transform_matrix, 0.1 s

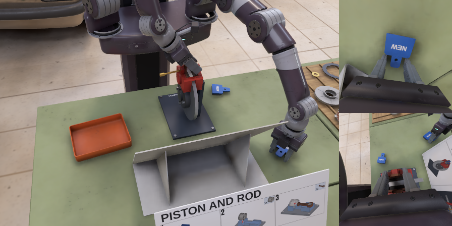R 299 75 1043, 2 64 -77, 100 -4 0, 38. L 580 311 814, 0 0 -100, 88 47 0, 46. Base. Camera 1021 -254 1619, -66 22 -72, 30 95 2
right matrix: 0.028 0.999 0.021 0.299 0.765 -0.035 0.643 0.075 0.643 -0.002 -0.766 1.043; gripper: 0.038
left matrix: -0.468 0.884 -0.003 0.580 0.884 0.468 -0.001 0.311 0.000 -0.003 -1.000 0.814; gripper: 0.046
base: 0.000 0.000 0.000

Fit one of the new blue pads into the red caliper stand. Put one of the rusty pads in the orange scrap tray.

right matrix: 0.035 0.999 0.026 0.298 0.766 -0.044 0.642 0.075 0.642 -0.003 -0.767 1.044; gripper: 0.000
left matrix: -0.468 0.884 -0.002 0.580 0.884 0.468 -0.001 0.311 0.000 -0.002 -1.000 0.814; gripper: 0.006
